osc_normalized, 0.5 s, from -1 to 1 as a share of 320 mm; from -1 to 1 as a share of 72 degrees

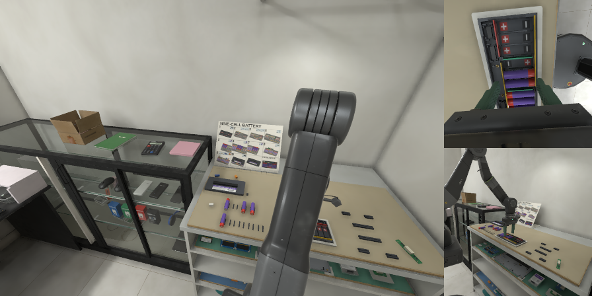R 493 -95 913, 0 0 -100, -98 -17 0, 69. Base. Camera -85 33 1552, 80 33 -50, 38 -93 0

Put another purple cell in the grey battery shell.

[0.051, 0.401, 0.033, 0.000, 0.000, 0.000, -0.40, 0.000, 0.000, 0.000]
